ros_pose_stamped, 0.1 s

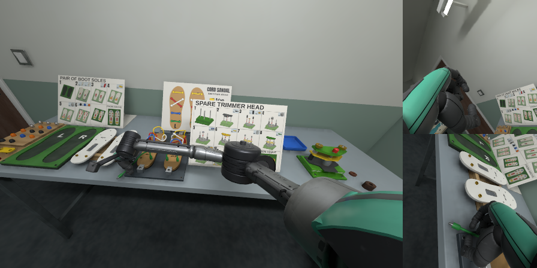R 607 46 12, 3 -7 -100, 90 43 0, 6, tips 17 31 106, 18 61 107, 6 43 73, -10 40 65, -21 40 59. L 479 233 598, 76 0 -65, -65 0 -76, 15, tips 17 -26 106, 17 -68 108, 7 -43 74, -10 -40 66, -21 -39 59. Base. Head -27 28. Camera 135 -41 471, 73 -40 -55, -44 -89 5
right_pose: {position: {x: 0.6075, y: 0.0460, z: 0.0124}, orientation: {x: 0.534, y: 0.844, z: -0.021, w: 0.029}}
right_gripper: {position: 0.0059}
right_thumb: {thumb_x: 0.0175, thumb_y: 0.0313, thumb_z: 0.1057}
right_index: {index_x: 0.0181, index_y: 0.0612, index_z: 0.1069}
right_middle: {middle_x: 0.0064, middle_y: 0.0433, middle_z: 0.0733}
right_ring: {ring_x: -0.0098, ring_y: 0.0402, ring_z: 0.0654}
right_little: {little_x: -0.0213, little_y: 0.0397, little_z: 0.0594}
left_pose: {position: {x: 0.4789, y: 0.2328, z: 0.5984}, orientation: {x: -0.642, y: 0.643, z: -0.295, w: 0.294}}
left_gripper: {position: 0.0148}
left_thumb: {thumb_x: 0.0172, thumb_y: -0.0259, thumb_z: 0.1064}
left_index: {index_x: 0.0170, index_y: -0.0682, index_z: 0.1082}
left_middle: {middle_x: 0.0066, middle_y: -0.0431, middle_z: 0.0741}
left_ring: {ring_x: -0.0099, ring_y: -0.0402, ring_z: 0.0661}
left_little: {little_x: -0.0215, little_y: -0.0388, little_z: 0.0595}
base: {forward: 0.0000, left: 0.0000, turn_left: 0.000}
head: {pan: -0.463, tilt: 0.482}

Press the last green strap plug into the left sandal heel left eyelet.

right_pose: {position: {x: 0.6077, y: 0.0460, z: 0.0080}, orientation: {x: 0.534, y: 0.845, z: -0.022, w: 0.030}}
right_gripper: {position: 0.0071}
right_thumb: {thumb_x: 0.0175, thumb_y: 0.0311, thumb_z: 0.1065}
right_index: {index_x: 0.0181, index_y: 0.0632, index_z: 0.1076}
right_middle: {middle_x: 0.0064, middle_y: 0.0433, middle_z: 0.0741}
right_ring: {ring_x: -0.0098, ring_y: 0.0401, ring_z: 0.0662}
right_little: {little_x: -0.0211, little_y: 0.0398, little_z: 0.0595}
left_pose: {position: {x: 0.4791, y: 0.2331, z: 0.5983}, orientation: {x: -0.642, y: 0.643, z: -0.296, w: 0.294}}
left_gripper: {position: 0.0147}
left_thumb: {thumb_x: 0.0174, thumb_y: -0.0258, thumb_z: 0.1065}
left_index: {index_x: 0.0167, index_y: -0.0682, index_z: 0.1081}
left_middle: {middle_x: 0.0066, middle_y: -0.0434, middle_z: 0.0737}
left_ring: {ring_x: -0.0099, ring_y: -0.0403, ring_z: 0.0656}
left_little: {little_x: -0.0209, little_y: -0.0386, little_z: 0.0593}
base: {forward: 0.0000, left: 0.0001, turn_left: 0.000}
